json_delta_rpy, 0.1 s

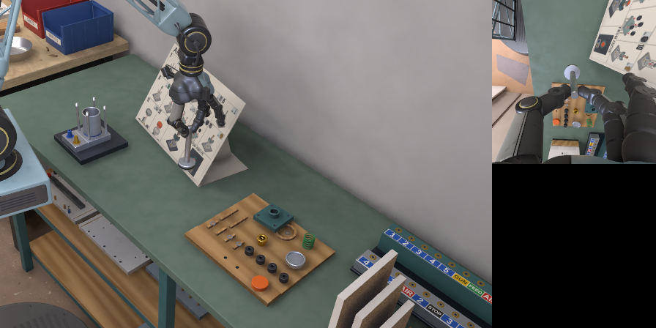R 563 -76 268, 1 0 -100, 97 26 1, 9, tips 0 -16 175, 30 95 176, 0 15 178, -30 95 177. Camera -98 -1224 1187, 48 63 -61, 84 -54 10

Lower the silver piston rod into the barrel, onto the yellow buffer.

{"arm": {"position": {"x": -7.8, "y": 22.2, "z": 3.8}, "rotation": {"roll": 0.0, "pitch": -0.3, "yaw": 0.0}, "grip": 0.00}}
